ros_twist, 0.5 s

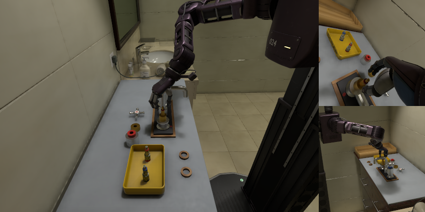R 458 -94 953, 0 1 -100, 95 32 0, 37, tips 13 15 105, 21 64 106, 6 65 106, -8 34 52, -18 34 47. Base. Camera 504 477 1321, -5 -84 -54, -100 8 -3

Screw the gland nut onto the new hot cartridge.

twist: {linear: {x: 0.158, y: -0.016, z: -0.068}, angular: {x: -0.01, y: -0.01, z: -0.57}}
gripper: {position: 0.050}
thumb: {thumb_x: 0.000, thumb_y: 0.000, thumb_z: 0.000}
index: {index_x: -0.002, index_y: 0.000, index_z: 0.000}
middle: {middle_x: 0.000, middle_y: 0.000, middle_z: 0.000}
ring: {ring_x: 0.000, ring_y: -0.002, ring_z: 0.005}
little: {little_x: 0.001, little_y: 0.000, little_z: 0.006}
cmd_vel: {linear: {x: 0.000, y: 0.000}, angular: {z: 0.000}}
